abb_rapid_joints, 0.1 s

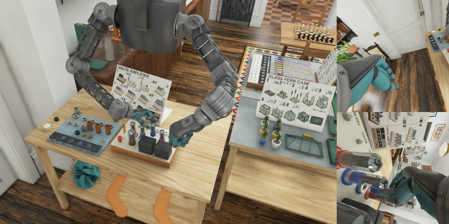R joints 35 25 -82 90 107 -49 -155, 289 118 984, 18 81 -56, -98 21 0, 22, tips 14 29 124, 23 66 125, 6 66 125, -10 44 56. L joints 61 42 -30 61 84 -89 -54, 652 371 1289, 2 -5 -100, -49 87 -5, 4, tips 15 -33 124, 16 -61 125, 7 -43 74, -10 -40 66. Torso joints 597. Base. Camera 1247 519 1936, -74 -24 -63, -33 94 3
T_ROB_R: MoveAbsJ [35.0,24.7,-82.1,89.9,107.1,-49.0,-155.0], vmax, fine, tool0;
T_ROB_R: g_MoveTo 22.0;
T_ROB_R: Set_thumb [14.2,28.9,124.3];
T_ROB_R: Set_index [22.6,65.6,125.4];
T_ROB_R: Set_middle [5.6,66.3,125.2];
T_ROB_R: Set_ring [-10.1,43.5,55.8];
T_ROB_L: MoveAbsJ [61.4,41.9,-29.8,60.6,84.0,-88.8,-54.4], vmax, fine, tool0;
T_ROB_L: g_MoveTo 4.4;
T_ROB_L: Set_thumb [15.0,-32.7,124.0];
T_ROB_L: Set_index [15.8,-60.8,125.3];
T_ROB_L: Set_middle [6.6,-43.3,74.0];
T_ROB_L: Set_ring [-10.0,-40.1,65.8];
Set_torso [597.2];
Set_base [0.0,0.0,0.0];

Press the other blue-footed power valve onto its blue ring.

T_ROB_R: MoveAbsJ [34.8,24.4,-82.2,89.1,107.1,-49.0,-155.6], vmax, fine, tool0;
T_ROB_R: g_MoveTo 7.1;
T_ROB_R: Set_thumb [18.8,67.9,105.4];
T_ROB_R: Set_index [20.4,44.6,117.4];
T_ROB_R: Set_middle [5.2,46.3,116.2];
T_ROB_R: Set_ring [-10.1,43.6,55.8];
T_ROB_L: g_MoveTo 5.0;
T_ROB_L: Set_thumb [15.1,-33.1,124.1];
T_ROB_L: Set_index [15.2,-60.0,125.4];
T_ROB_L: Set_middle [6.6,-43.2,74.0];
T_ROB_L: Set_ring [-10.0,-40.2,65.8];
